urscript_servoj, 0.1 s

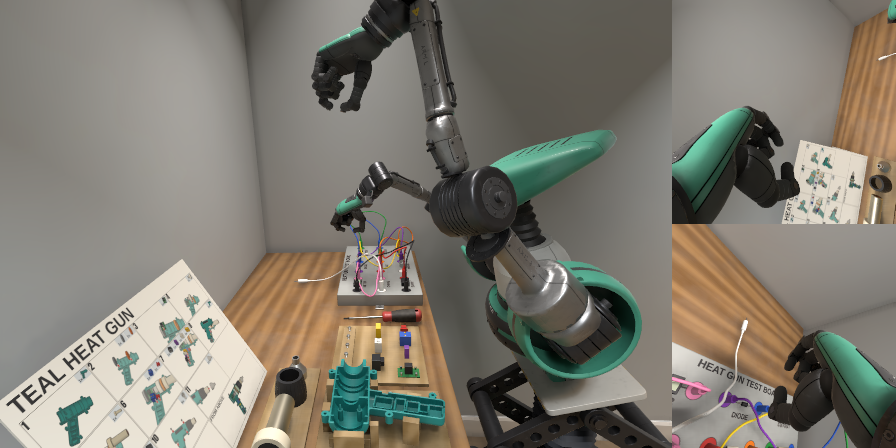R joints 126 73 -80 119 68 -103 43, 493 -346 169, -3 -31 -95, 98 -21 3, 12, tips 18 27 107, 17 66 108, 7 43 74, -10 40 66, -21 39 60. L joints 150 11 -39 45 63 -116 -15, 480 134 534, 34 20 -92, -72 68 -12, 13, tips 17 -27 107, 17 -66 107, 6 -44 75, -10 -40 66, -21 -39 59. Torso joints 147. Base. Camera 412 848 536, 10 -96 -27, -99 -9 -5
servoj([2.1961, 1.2751, -1.3947, 2.0821, 1.1829, -1.8035, 0.7540]) # right
rq_move(222) # right
set_thumb([0.018, 0.027, 0.107]) # right
set_index([0.017, 0.066, 0.108]) # right
set_middle([0.007, 0.043, 0.074]) # right
set_ring([-0.010, 0.040, 0.066]) # right
set_little([-0.021, 0.039, 0.060]) # right
servoj([2.6206, 0.1930, -0.6830, 0.7828, 1.1063, -2.0179, -0.2639]) # left
rq_move(221) # left
set_thumb([0.017, -0.027, 0.107]) # left
set_index([0.017, -0.066, 0.107]) # left
set_middle([0.006, -0.044, 0.075]) # left
set_ring([-0.010, -0.040, 0.066]) # left
set_little([-0.021, -0.039, 0.059]) # left
set_torso([0.147])
set_base([0.000, 0.000, 0.0000])

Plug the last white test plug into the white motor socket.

servoj([2.2227, 1.2162, -1.4432, 2.0106, 1.1977, -1.8190, 0.9171]) # right
rq_move(221) # right
set_middle([0.007, 0.044, 0.075]) # right
servoj([2.6181, 0.1938, -0.6827, 0.7854, 1.1069, -2.0180, -0.2626]) # left
rq_move(222) # left
set_index([0.017, -0.067, 0.107]) # left
set_middle([0.006, -0.043, 0.075]) # left
